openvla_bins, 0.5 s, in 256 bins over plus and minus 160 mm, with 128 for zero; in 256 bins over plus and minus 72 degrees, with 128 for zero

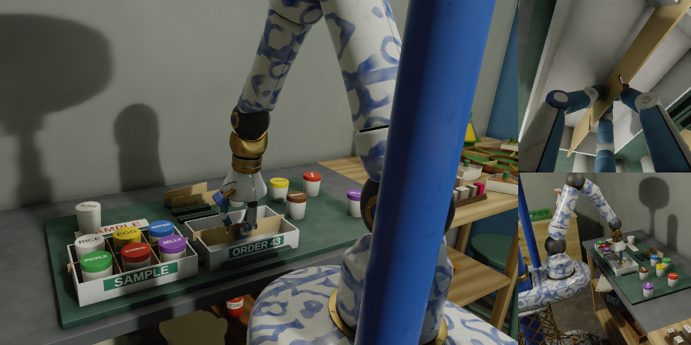R -40 127 857, -10 91 40, -50 -39 77, 0, tips 0 -7 145, 5 5 146, -5 5 146. Base. Camera 453, 4 -94 -34

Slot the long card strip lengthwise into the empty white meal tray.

128 130 127 133 128 129 59 128 128 128 128 128 128 128 128 128 128 128 128
